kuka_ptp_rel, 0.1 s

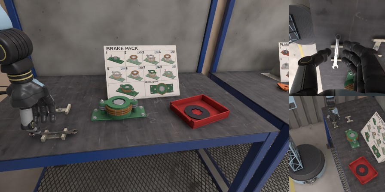R joints -20 70 -26 123 -60 -27 74, 522 -43 69, 5 -1 -100, 100 -8 5, 34, tips 0 -29 176, 30 27 178, 0 28 178, -30 28 178. Torso joints 891. Base. Camera -1 -283 447, 84 -24 -49, -25 -97 4

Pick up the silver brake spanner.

PTP_REL {A1 0.00, A2 0.10, A3 0.04, A4 -0.08, A5 0.07, A6 0.01, A7 -0.02}
GRIP(28.4)
SET_thumb({thumb_x 0.0, thumb_y 3.7, thumb_z 0.1})
SET_index({index_x 0.0, index_y -3.6, index_z 0.1})
SET_middle({middle_x 0.0, middle_y -3.6, middle_z 0.1})
SET_ring({ring_x 0.0, ring_y -3.8, ring_z 0.1})
